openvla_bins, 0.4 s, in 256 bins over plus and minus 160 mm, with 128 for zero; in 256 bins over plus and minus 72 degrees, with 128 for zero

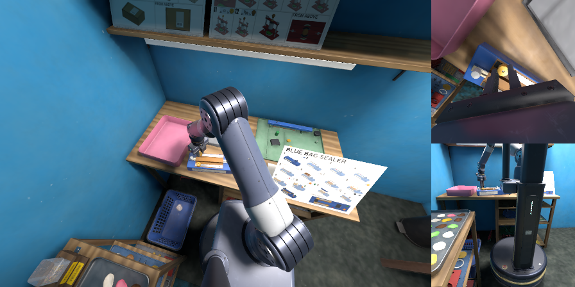R -92 57 852, 0 55 83, 69 -60 40, 22. Base. Head 14 56. Camera 1605, 0 -56 -83

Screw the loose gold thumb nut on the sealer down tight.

128 128 128 128 111 102 86 128 128 128 128 128
